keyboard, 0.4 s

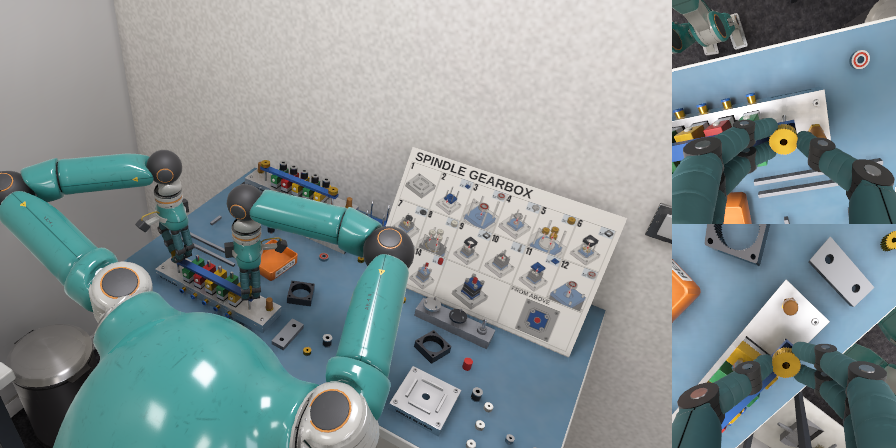R -132 923 930, 0 100 0, 24 0 -97, 15, tips 0 -17 146, 12 15 146, -12 16 146. L -313 924 1038, 1 100 -1, -69 1 72, 14, tips 0 18 145, 12 -14 146, -12 -13 146. Base. Camera 1014, 4 62 79, 100 -7 0

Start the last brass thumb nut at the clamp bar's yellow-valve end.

R> d1 s1 e50 x15 L> e50 x14
